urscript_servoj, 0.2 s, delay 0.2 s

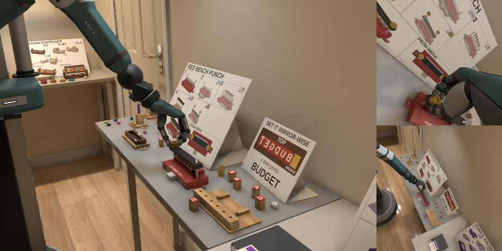R joints -58 48 99 -6 -21, 385 529 83, 22 -5 -97, 26 96 1, 16, tips 12 30 124, 24 60 125, 6 62 125. Torso joints 666. Base. Camera 1293 102 474, -84 44 -32, 48 88 -3
servoj([-1.0165, 0.8429, 1.7267, -0.1123, -0.3623])
rq_move(212)
set_thumb([0.012, 0.030, 0.124])
set_index([0.024, 0.060, 0.125])
set_middle([0.006, 0.062, 0.125])
set_torso([0.666])
set_base([0.000, 0.000, 0.0000])

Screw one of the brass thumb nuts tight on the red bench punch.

servoj([-0.9975, 0.8451, 1.7095, -0.0676, -0.0959])
rq_move(253)
set_thumb([0.019, 0.058, 0.113])
set_index([0.022, 0.048, 0.120])
set_middle([0.005, 0.048, 0.118])
set_base([0.000, 0.000, -0.0003])
